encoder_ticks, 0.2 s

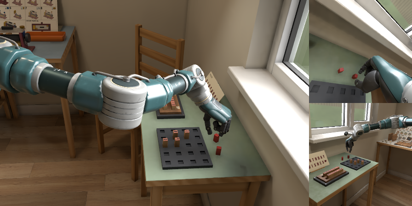R joints 77 66 -90 80 49 -68 83, 590 -497 84, 0 0 -100, 54 -84 0, 10, tips 15 29 124, 15 65 126, 6 43 74, -10 40 66, -22 39 59. Torso joints 668. Base. Camera -125 -894 687, 61 59 -53, 71 -71 3
2921,2804,1027,2956,2605,1270,2993,10,15,29,124,15,65,126,6,43,74,-10,40,66,-22,39,59,668,0,0,2048

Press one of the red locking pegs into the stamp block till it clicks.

2895,2820,1027,2931,2605,1308,2981,11,15,29,124,15,65,126,7,44,74,-10,40,66,-21,39,59,668,0,0,2048
